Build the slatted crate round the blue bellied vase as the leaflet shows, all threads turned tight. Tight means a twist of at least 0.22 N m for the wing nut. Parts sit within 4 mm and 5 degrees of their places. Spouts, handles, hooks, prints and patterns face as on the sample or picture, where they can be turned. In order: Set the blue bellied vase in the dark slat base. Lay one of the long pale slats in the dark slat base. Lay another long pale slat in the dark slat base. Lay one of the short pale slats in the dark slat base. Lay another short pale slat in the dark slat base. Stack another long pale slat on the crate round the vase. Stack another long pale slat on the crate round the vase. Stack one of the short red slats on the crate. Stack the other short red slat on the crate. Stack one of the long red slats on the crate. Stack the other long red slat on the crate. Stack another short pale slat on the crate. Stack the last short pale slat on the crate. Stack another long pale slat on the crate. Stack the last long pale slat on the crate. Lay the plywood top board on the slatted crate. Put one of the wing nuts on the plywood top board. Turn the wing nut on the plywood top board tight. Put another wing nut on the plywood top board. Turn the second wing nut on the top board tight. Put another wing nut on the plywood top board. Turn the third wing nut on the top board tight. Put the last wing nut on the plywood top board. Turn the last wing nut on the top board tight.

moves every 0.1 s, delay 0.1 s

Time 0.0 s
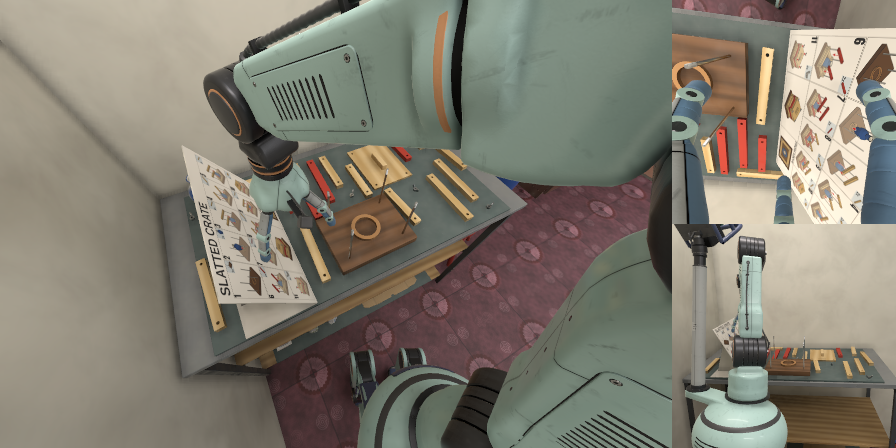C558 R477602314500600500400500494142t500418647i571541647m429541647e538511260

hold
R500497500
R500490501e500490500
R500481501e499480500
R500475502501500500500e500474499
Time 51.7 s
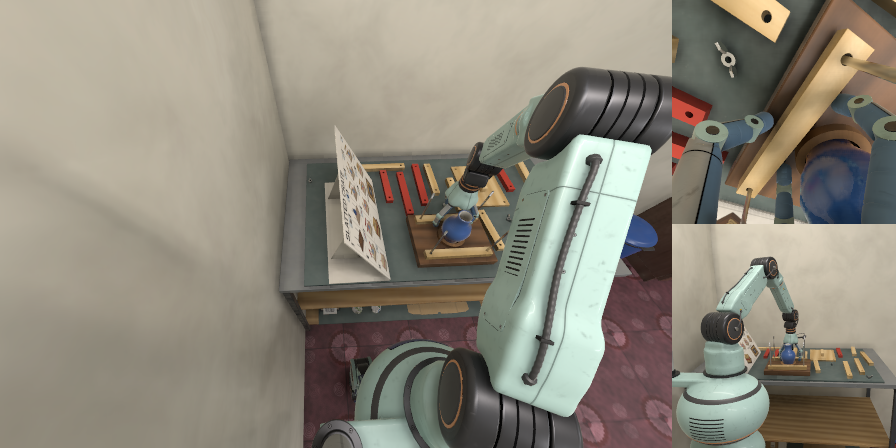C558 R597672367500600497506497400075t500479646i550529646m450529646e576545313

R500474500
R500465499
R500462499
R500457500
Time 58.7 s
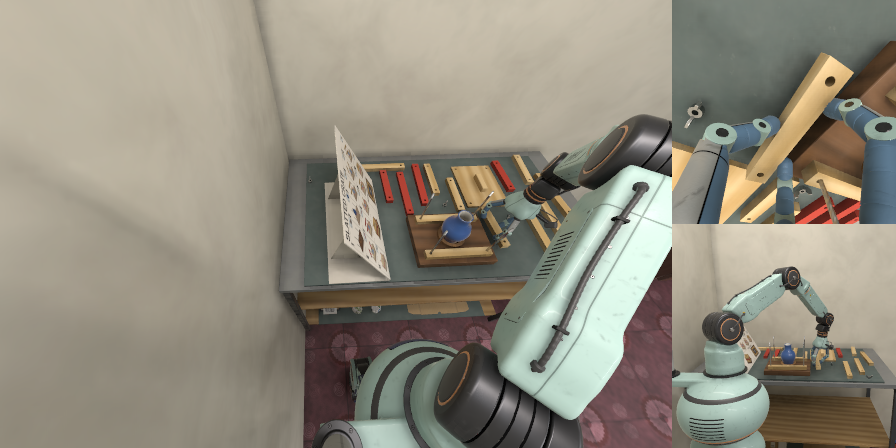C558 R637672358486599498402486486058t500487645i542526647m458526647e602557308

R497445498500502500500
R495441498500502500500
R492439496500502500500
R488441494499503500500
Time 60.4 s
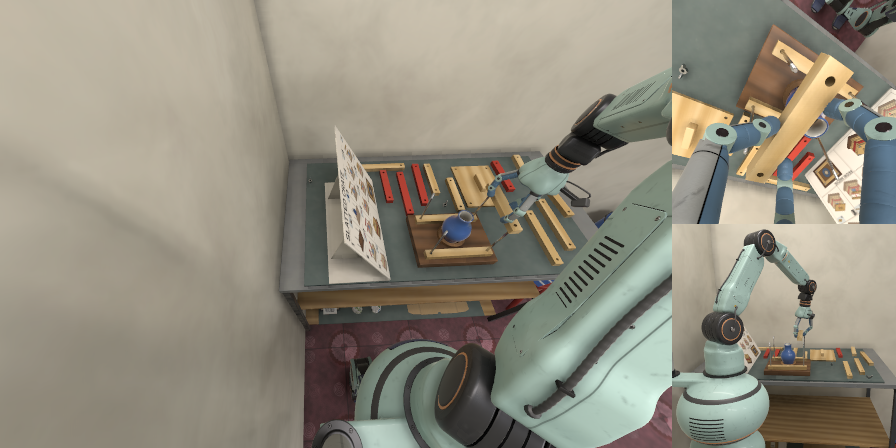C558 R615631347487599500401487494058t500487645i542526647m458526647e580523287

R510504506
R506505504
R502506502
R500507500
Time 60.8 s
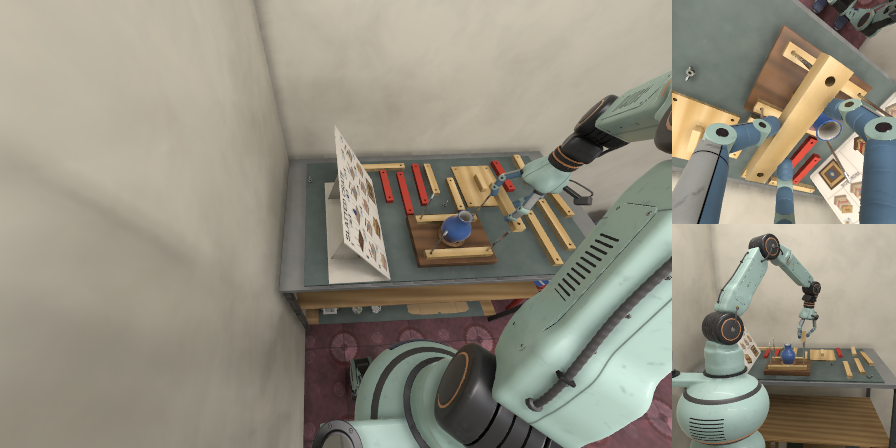C558 R619633349486599499401486494058t500487645i542526647m458526647e583526290

R500508499
R500508500
R500507500
R500504500
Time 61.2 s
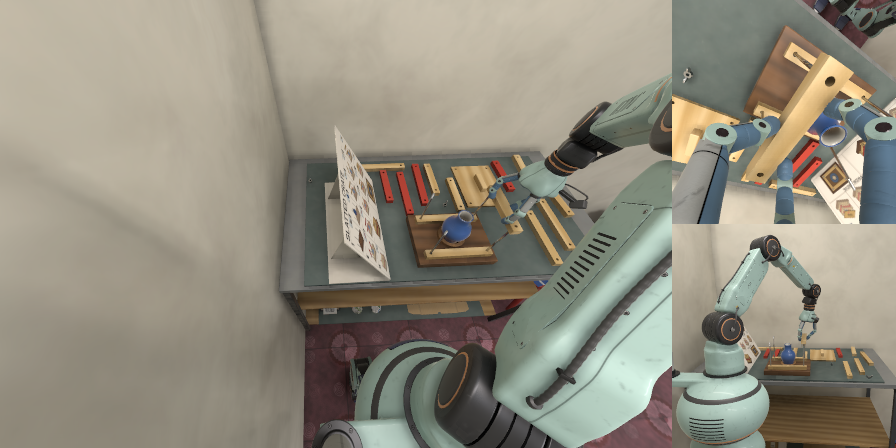C558 R619636349486599499401486494058t500487645i542526647m458526647e584527291

hold
hold
R500512500
R500524500
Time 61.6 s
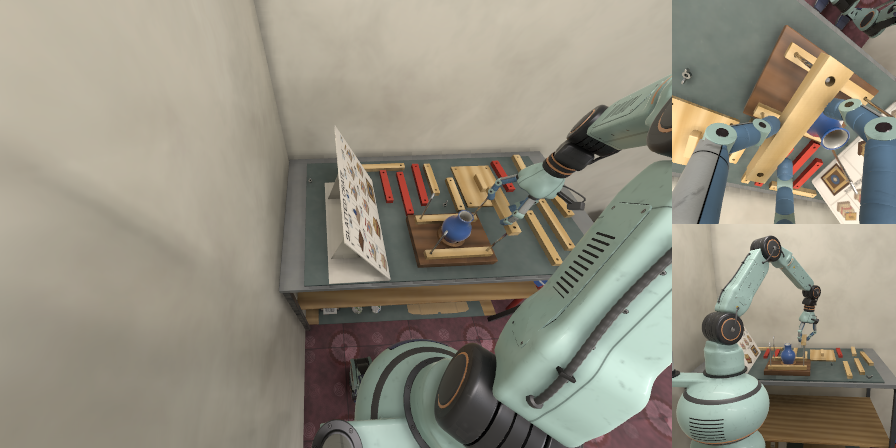C558 R619637349486599499401486494058t500487645i542526647m458526647e584527291

R500531500
R500532500
R500532500501500500500
R500533500
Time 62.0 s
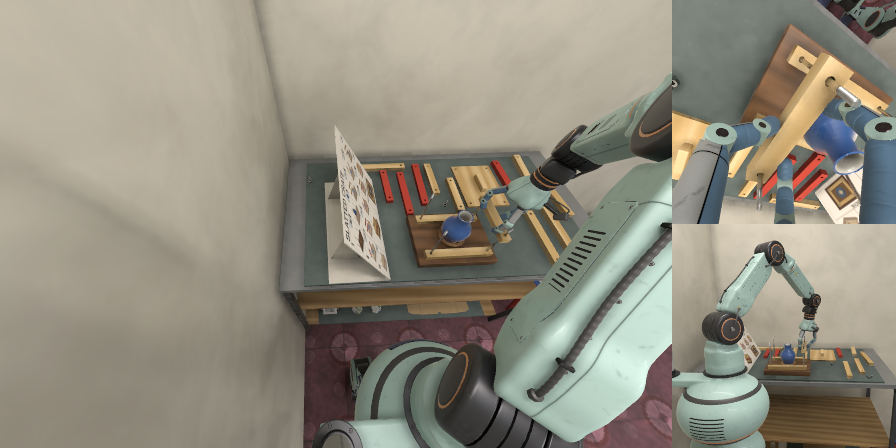C558 R619650349486599499401486494058t500487645i542526647m458526647e587532296

R500532500
R500528500
R500522500
R500516500
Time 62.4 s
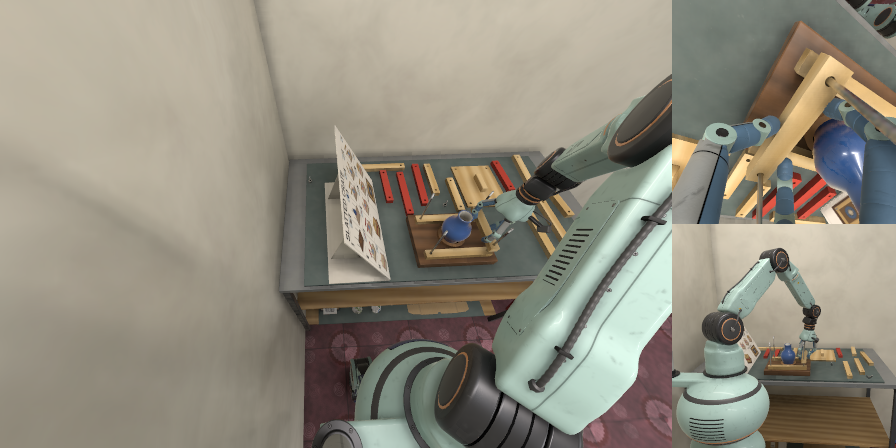C558 R619663349486599500401486494058t500487645i542526647m458526647e591539301

R500507499
R500502499
hold
hold
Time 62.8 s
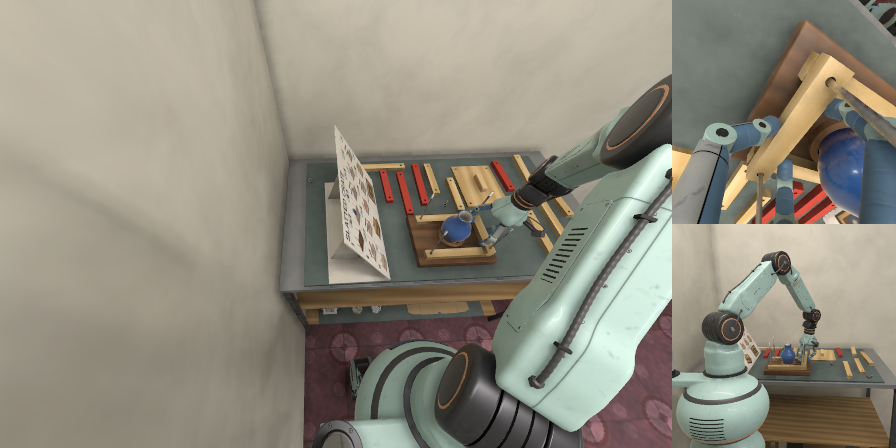C558 R620668349486599500401486494058t500487645i542526647m458526647e592541302

Rt500496499i507504500m493504500
hold
Ri507504500m493504500
Rt500494500i506503499m494503499
Rt500496501i502501499m497501499
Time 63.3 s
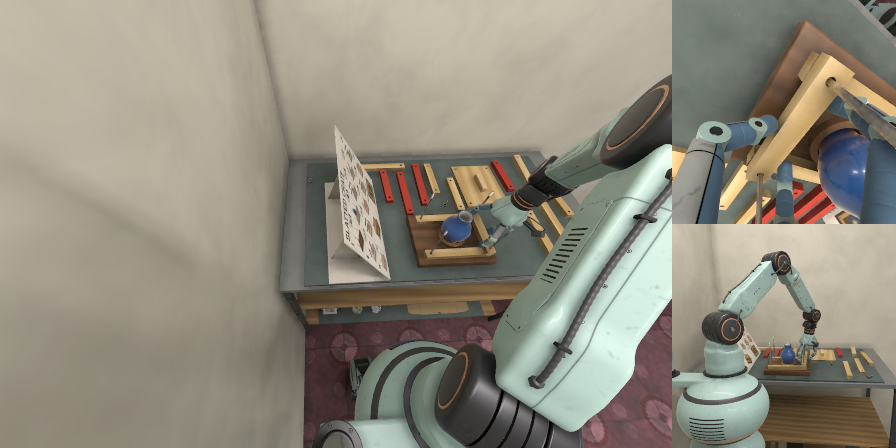C558 R620668349486599500401486494069t500484644i548529647m452529647e592541302

Rt500497502i501500500m499500500
Rt500499502i499499500
hold
Rm500499500
hold
R500500500500500501500
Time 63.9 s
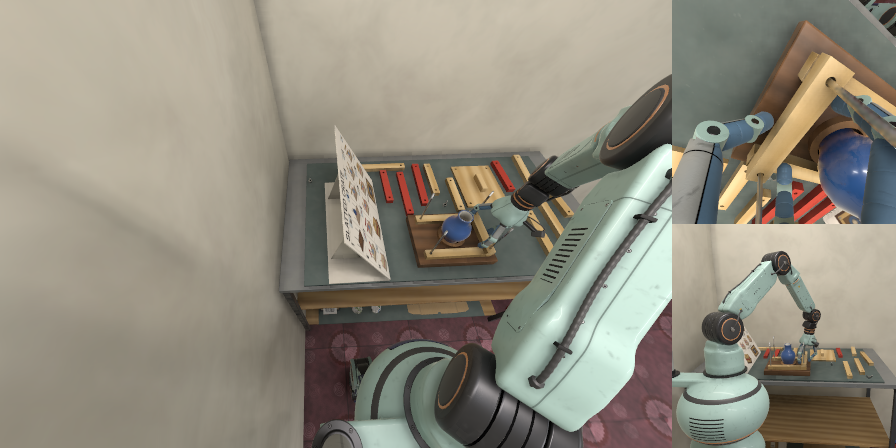C558 R620668349486599500401486494075t500479647i550530647m450529647e592541302

hold
hold
R500489500
R499477500
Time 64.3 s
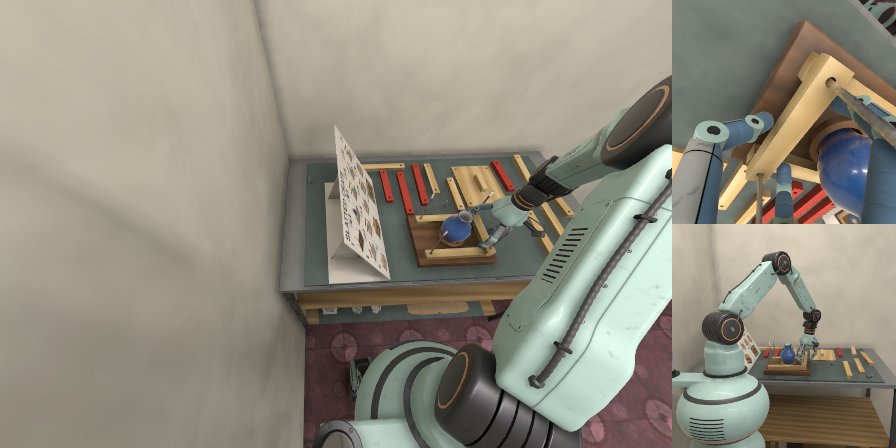C558 R619667349485599500401485494075t500479647i550530647m450529647e592541302

R499469500
R500465500
R500460500
R500457500
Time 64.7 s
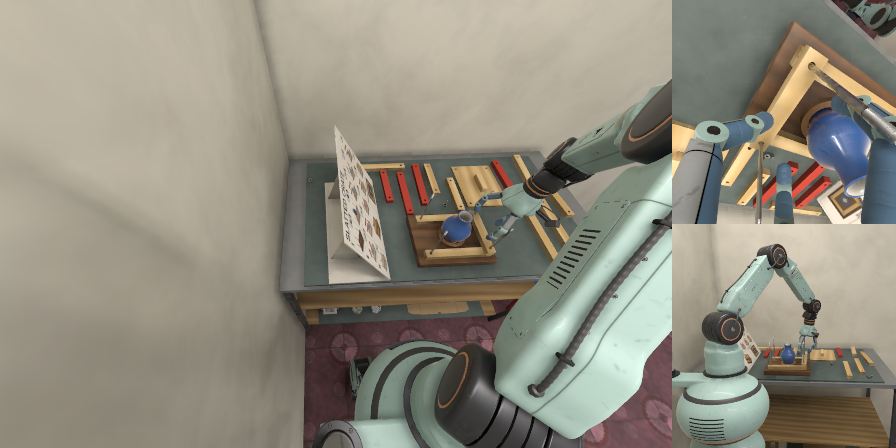C558 R619653349486599500401486494075t500480647i550530647m450529647e589535297

R500456500
R500459500
R500468500
R500478500
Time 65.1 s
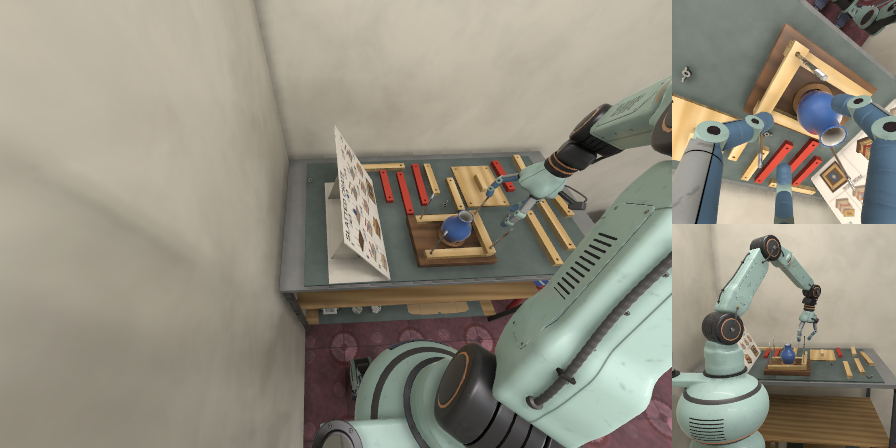C558 R619635349486599500401486494075t500480647i550530647m450529647e584527291

R500488501
hold
R500500500
hold
hold
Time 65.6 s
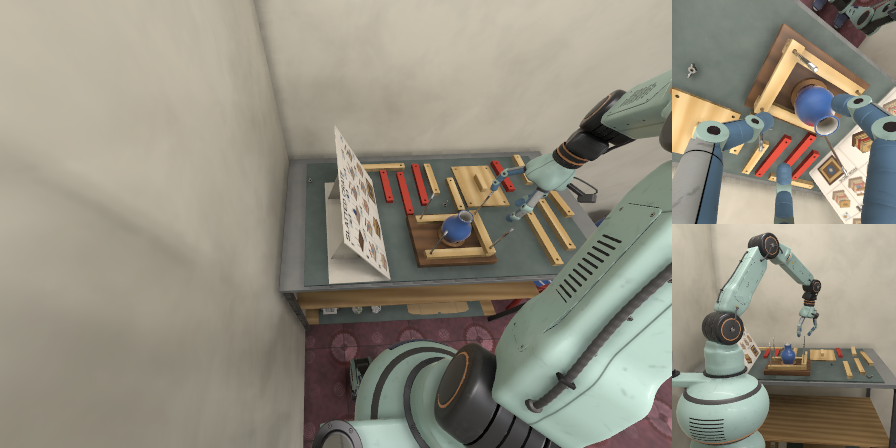C558 R619630349485599500401485494075t500480647i550530647m450529647e583525289

B500499500
B500496500
B500493500
B500491500
B500489500
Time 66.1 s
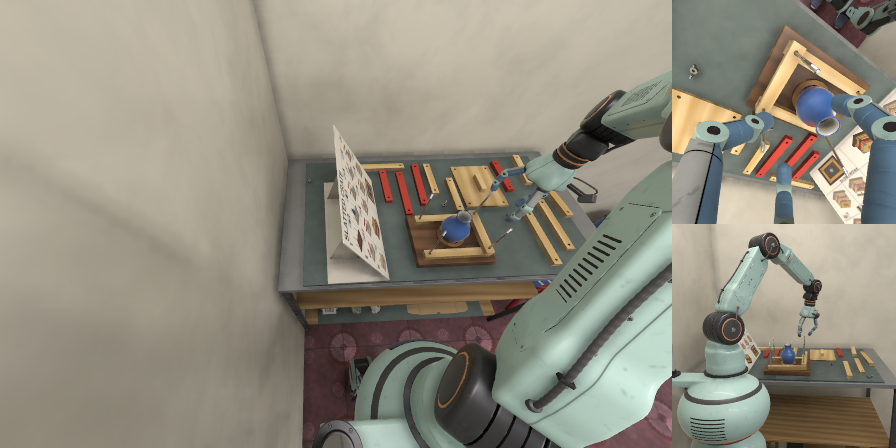C558 R619630349486599500401486494075t500480647i550530647m450529647e583525289

B500486500
B500484500
B500481500
B500479500
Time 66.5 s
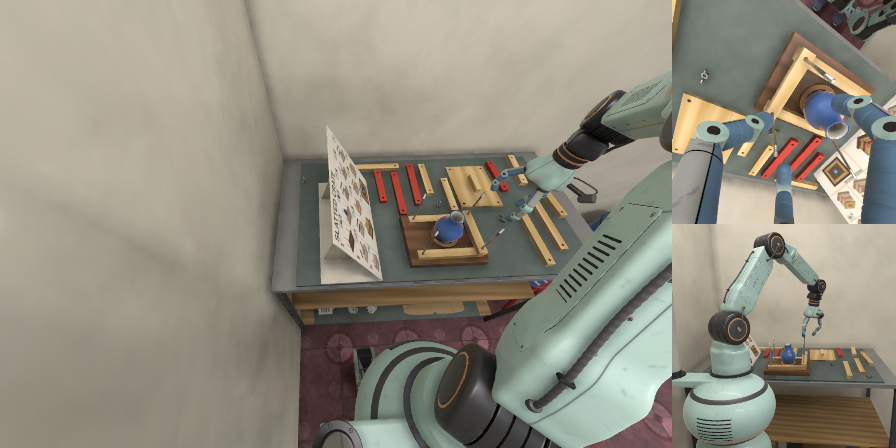C558 R619630349486599500401486494075t500480647i550530647m450529647e583525289

B500477500
B501475500
B501473500
B500471500
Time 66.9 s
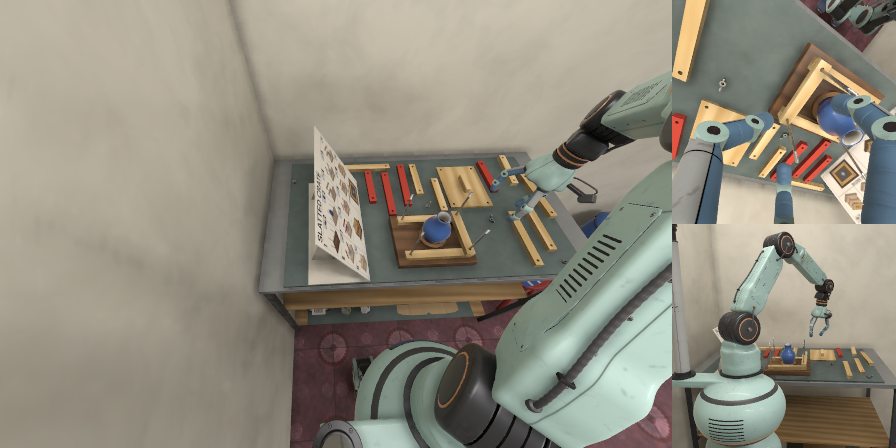C558 R619630349485599500401485494075t500480647i550530647m450529647e583525289

B500470500
B500468500
B500466500
B500465500
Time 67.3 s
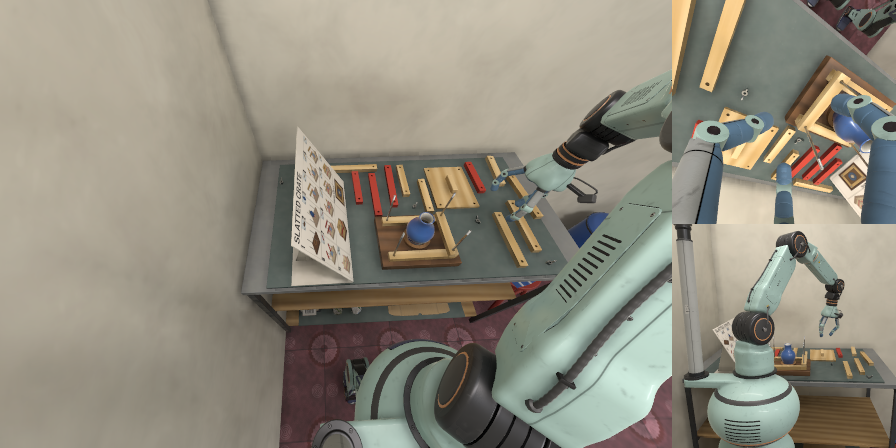C558 R619630349485599500401485494075t500480647i550530647m450529647e583525289

B501465500
B501463500
B500462500
B500461500
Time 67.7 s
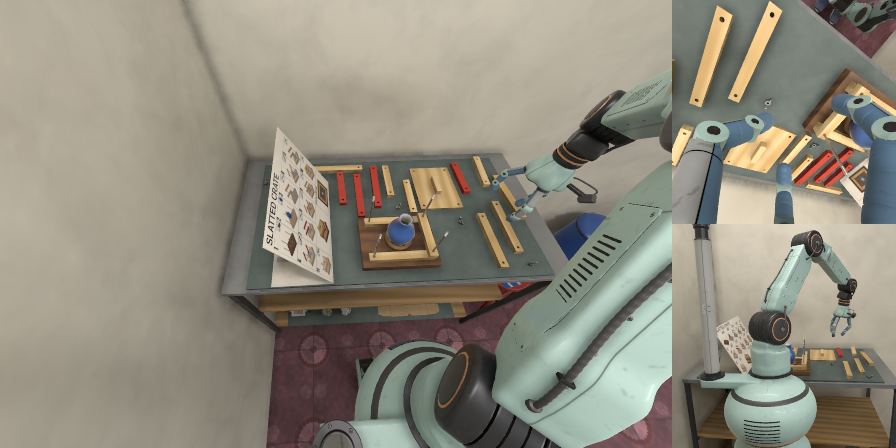C558 R619630349485599500401486494075t500480647i550530647m450529647e583525289

B500461501
B500460501
B501461500
B501461500
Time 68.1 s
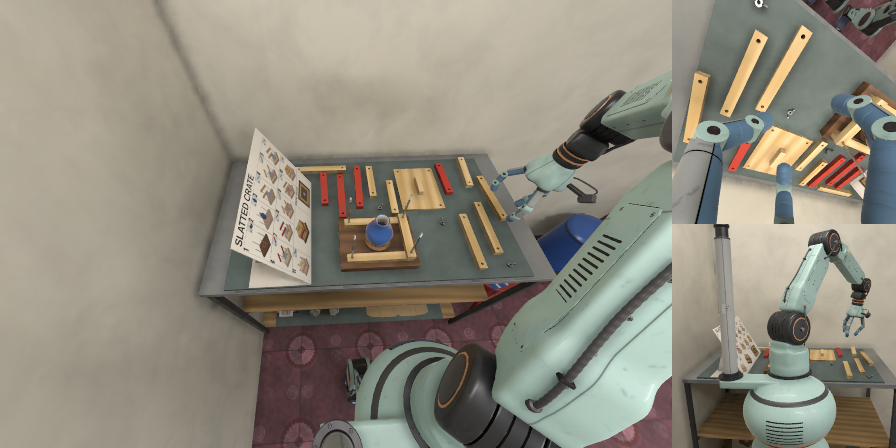C558 R619630349485599500401485494075t500480647i550530647m450529647e583525289

B500460500
B500461500
B500462500
B500462500
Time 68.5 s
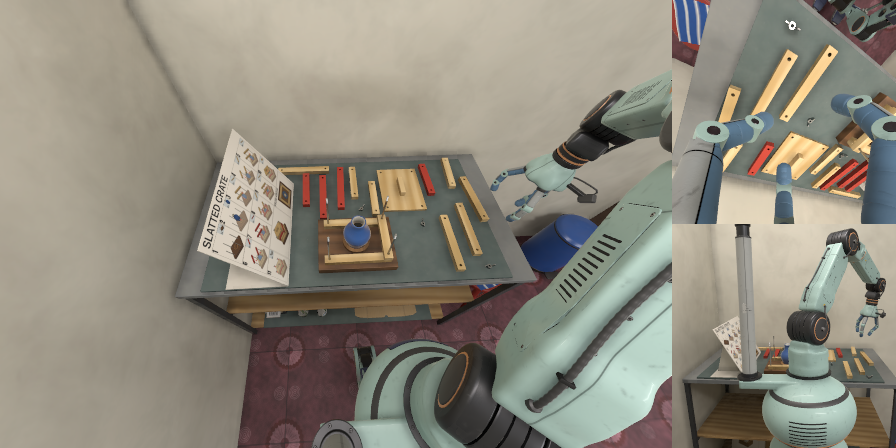C558 R619630349485599500401485494075t500480647i550530647m450529647e582525289

B500464500
B501465500
B501466500
B500467500
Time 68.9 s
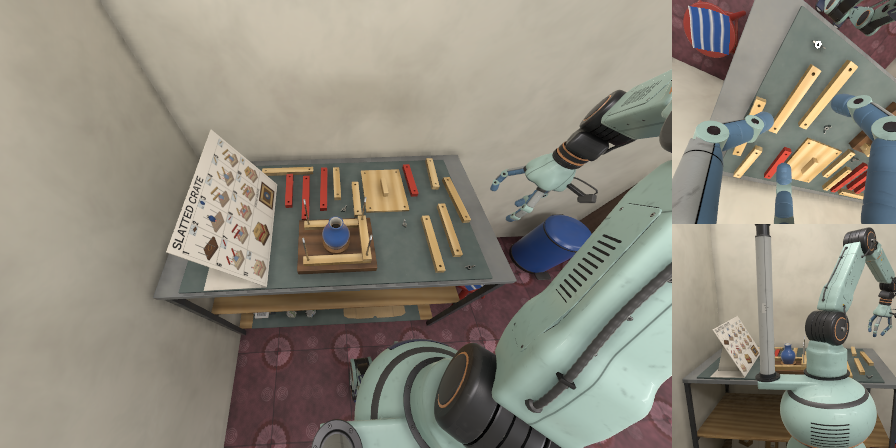C558 R619630349485599500401485494075t500480647i550530647m450529647e583525289

B500468500
B500470500
B500471500
B500473500
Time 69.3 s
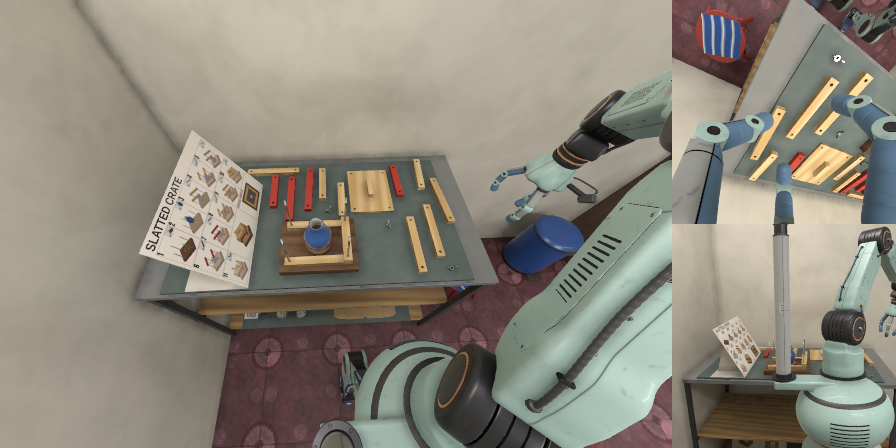C558 R619630349485599500401485494075t500480647i550530647m450529647e583525289

B500476500
B501478500
B501480500
B500482500
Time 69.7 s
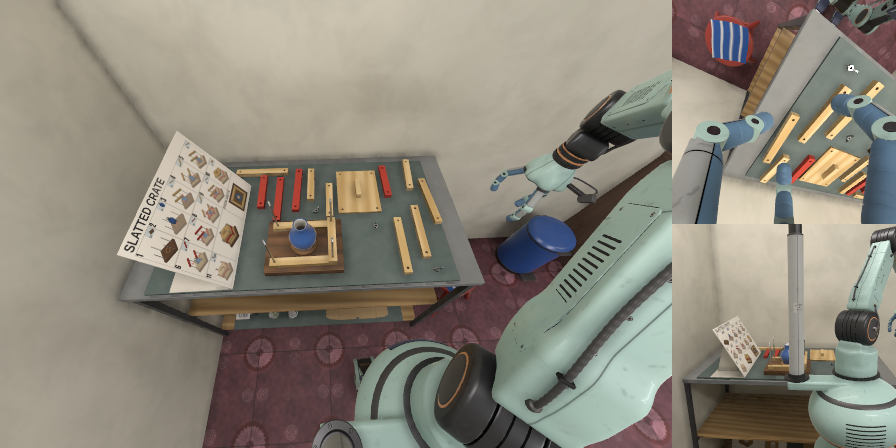C558 R619630349485599500401485494075t500480647i550530647m450529647e583525289

B500484500
B500487500
B500490500
B500492500
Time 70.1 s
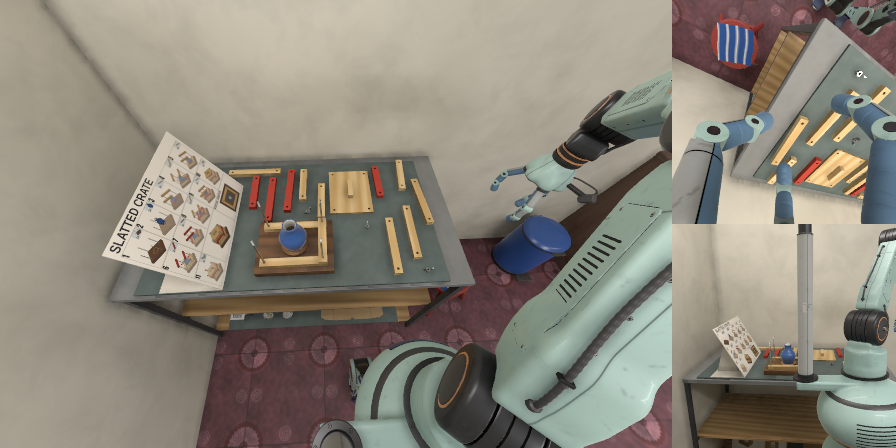C558 R619630349485599500401485494075t500480647i550530647m450529647e582525289

B500495500
B500497500
hold
hold
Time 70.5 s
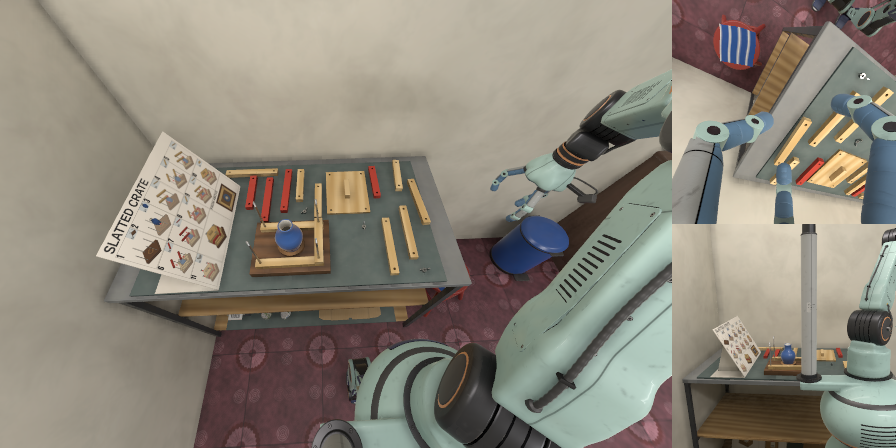C558 R619630349485599500401485494075t500480647i550530647m450529647e583525289

hold
R492501510
R484503522500500499500
R476509533501501498500
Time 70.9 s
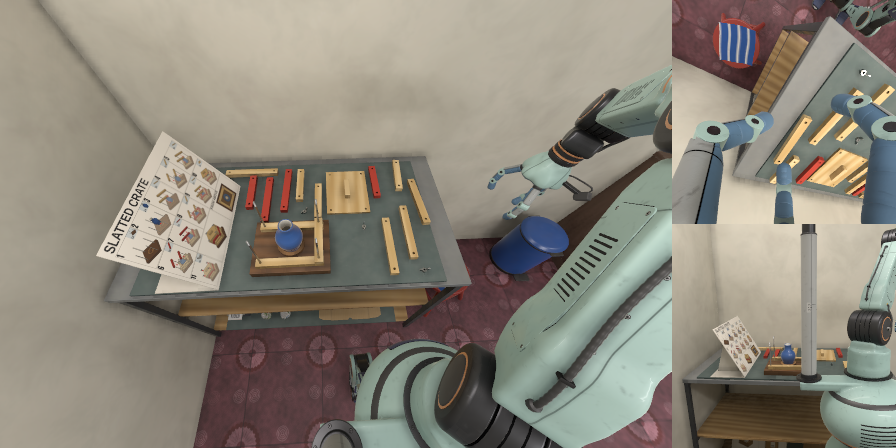C558 R617631352486599500401486494075t500480647i550529647m450529647e582525290

R470515540502501498500
R467519543502501498500
R466521545502501497500
R466522545502502497500
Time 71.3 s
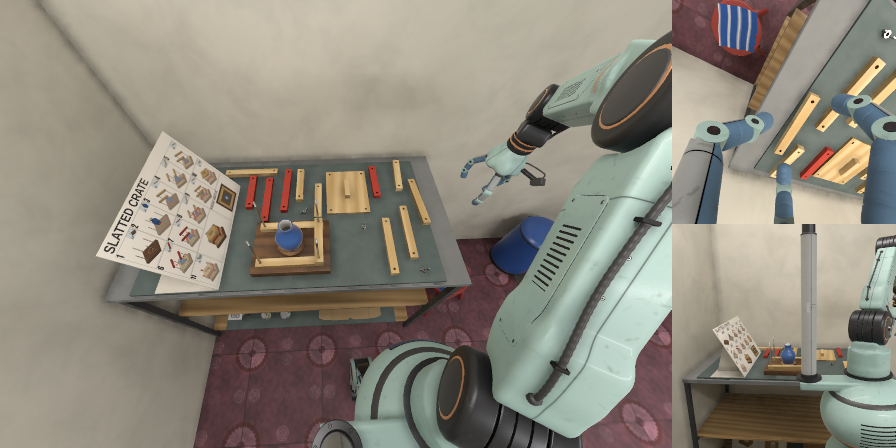C558 R604637369489599502401489495075t500480647i550529647m450529647e578531299

R465524545502502497500
R466525545502501496500
R467525545503501496500
R466525545503502497500
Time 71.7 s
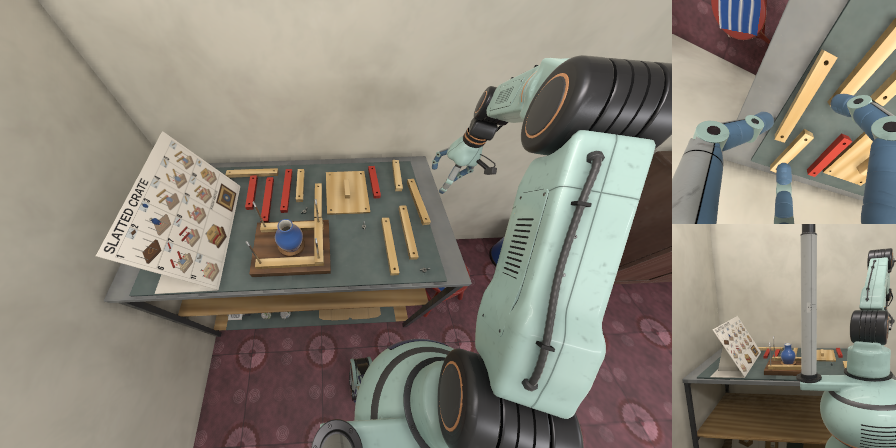C558 R589648389495600504400495497075t500480647i550529647m450529647e572542312

R467525544502502497500
R467527544502501497500
R468527542503501497500
R469528541502501497500
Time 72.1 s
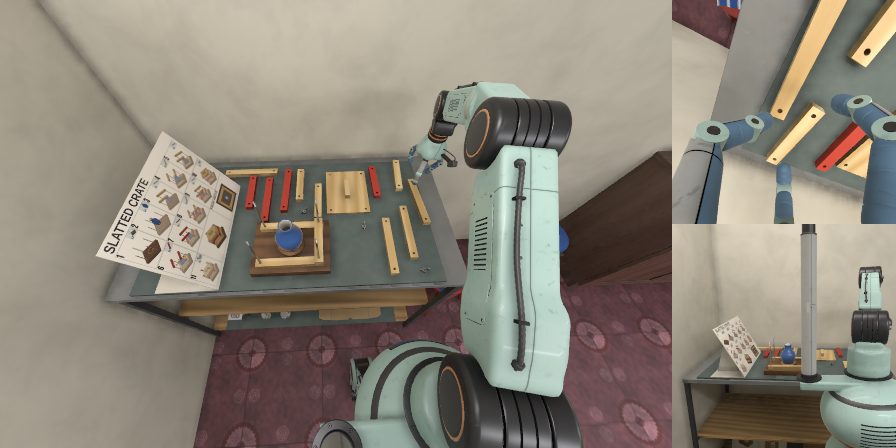C558 R574659409500600506400500499075t500480647i550529647m450529647e565559324

R473527537502501498500
R480524528502501499500
R487519519
R494510509501500499500
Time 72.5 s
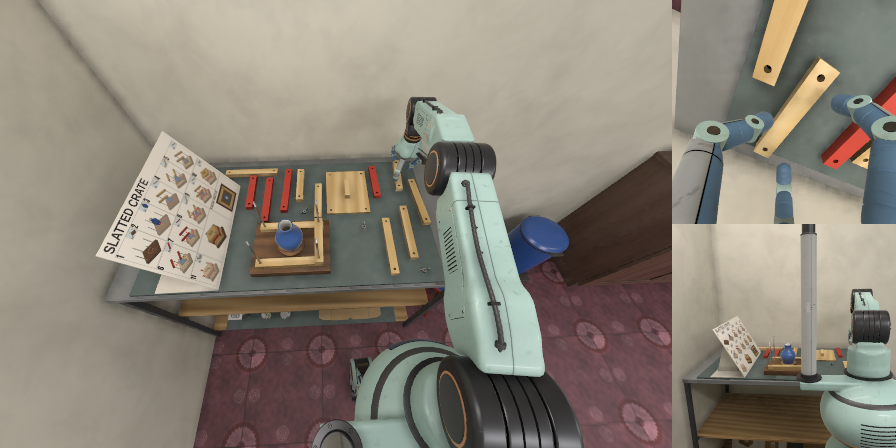C558 R564670422503600508400503501075t500480647i550529647m450529647e558584333

hold
hold
hold
R500509501500502501500
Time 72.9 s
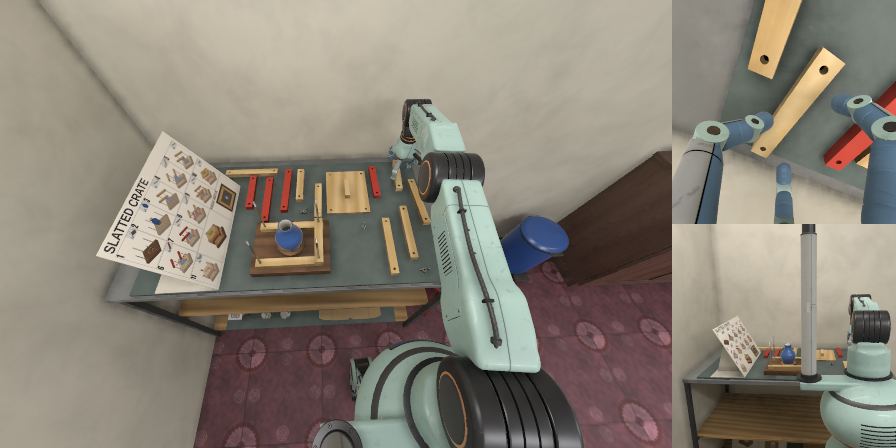C558 R563672424504600508400504501075t500480647i550529647m450529647e557591334

R500516501500503501500
R501518500
R501514500
R500509500
